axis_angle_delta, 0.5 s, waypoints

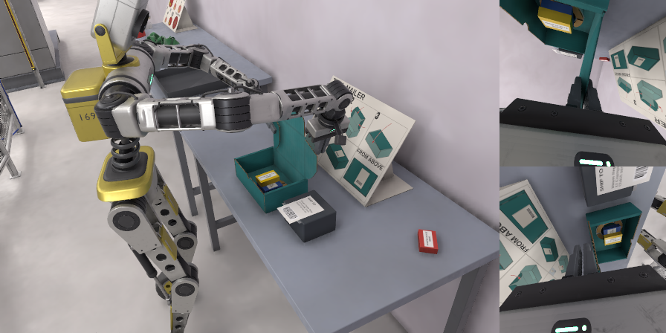R 574 -171 205, -11 32 -94, -96 -29 1, 5. L 482 46 170, 26 -89 -37, 96 28 0, 8. Base. Camera 294 -1122 830, 6 82 -56, 99 -13 -8

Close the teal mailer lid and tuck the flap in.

right position: -3.9 -0.8 -2.1; rotation: 0.98 -0.14 -0.16 0.4; gripper: 0.0
left position: 0.1 -0.1 0.0; rotation: 0.04 -0.26 0.96 0.5; gripper: 0.0
base: 0.1 0.0 0.0
